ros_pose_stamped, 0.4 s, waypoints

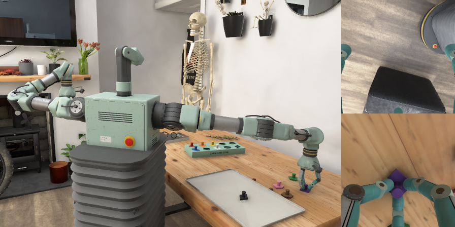R 265 -803 27, 0 0 -100, 26 97 0, 18, tips 0 -16 146, 16 9 147, -15 8 147. L 277 457 287, 0 0 -100, 0 -100 0, 142, tips 0 82 147, 71 -41 147, -71 -41 147. Base. Camera -1037 -480 609, 95 25 -21, 25 -97 2
right_pose: {position: {x: 0.2653, y: -0.8026, z: 0.0267}, orientation: {x: -0.131, y: -0.991, z: -0.001, w: 0.001}}
right_gripper: {position: 0.0182}
right_thumb: {thumb_x: 0.0000, thumb_y: -0.0164, thumb_z: 0.1465}
right_index: {index_x: 0.0155, index_y: 0.0091, index_z: 0.1467}
right_middle: {middle_x: -0.0148, middle_y: 0.0082, middle_z: 0.1467}
left_pose: {position: {x: 0.2766, y: 0.4572, z: 0.2872}, orientation: {x: -1.000, y: 0.000, z: 0.001, w: 0.001}}
left_gripper: {position: 0.1421}
left_thumb: {thumb_x: 0.0000, thumb_y: 0.0820, thumb_z: 0.1466}
left_index: {index_x: 0.0711, index_y: -0.0410, index_z: 0.1465}
left_middle: {middle_x: -0.0711, middle_y: -0.0410, middle_z: 0.1465}
base: {forward: 0.0000, left: 0.0000, turn_left: 0.000}

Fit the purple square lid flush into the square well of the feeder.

right_pose: {position: {x: 0.2725, y: -0.7904, z: 0.0567}, orientation: {x: -0.135, y: -0.991, z: 0.000, w: -0.002}}
right_gripper: {position: 0.0000}
right_thumb: {thumb_x: 0.0000, thumb_y: -0.0135, thumb_z: 0.1466}
right_index: {index_x: 0.0136, index_y: 0.0082, index_z: 0.1466}
right_middle: {middle_x: -0.0118, middle_y: 0.0064, middle_z: 0.1469}
left_pose: {position: {x: 0.2764, y: 0.4572, z: 0.2873}, orientation: {x: -1.000, y: 0.000, z: 0.000, w: 0.000}}
base: {forward: 0.0004, left: 0.0003, turn_left: 0.000}
